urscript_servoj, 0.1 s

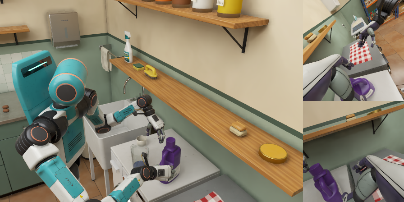R joints 49 19 -84 97 17 -29 105, 438 204 269, -17 80 -57, 98 21 0, 70, tips 15 5 122, 21 90 123, 4 90 123, -12 91 120, -28 90 104. L joints -10 34 33 127 61 -97 -19, 340 374 331, -6 -1 -100, -91 41 5, 85, tips 15 2 122, 23 -97 121, 6 -97 123, -8 -31 78, -18 -32 70. Torso joints 677. Camera 665 -872 1202, -24 86 -44, 96 27 0
servoj([0.8466, 0.3367, -1.4613, 1.6879, 0.3011, -0.5002, 1.8306]) # right
rq_move(63) # right
set_thumb([0.015, 0.005, 0.122]) # right
set_index([0.021, 0.090, 0.123]) # right
set_middle([0.004, 0.090, 0.123]) # right
set_ring([-0.012, 0.091, 0.120]) # right
set_little([-0.028, 0.090, 0.104]) # right
servoj([-0.1702, 0.5918, 0.5793, 2.2129, 1.0598, -1.6906, -0.3371]) # left
rq_move(23) # left
set_thumb([0.015, 0.002, 0.122]) # left
set_index([0.023, -0.097, 0.121]) # left
set_middle([0.006, -0.097, 0.123]) # left
set_ring([-0.008, -0.031, 0.078]) # left
set_little([-0.018, -0.032, 0.070]) # left
set_torso([0.677])

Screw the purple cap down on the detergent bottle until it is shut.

servoj([0.8466, 0.3362, -1.4609, 1.6878, 0.3008, -0.5012, 1.8308]) # right
rq_move(62) # right
set_index([0.021, 0.090, 0.122]) # right
servoj([-0.1965, 0.5755, 0.5918, 2.2719, 1.0650, -1.7095, -0.3067]) # left
set_thumb([0.015, 0.003, 0.122]) # left
set_index([0.024, -0.097, 0.121]) # left
set_ring([-0.008, -0.031, 0.077]) # left
set_little([-0.018, -0.032, 0.071]) # left
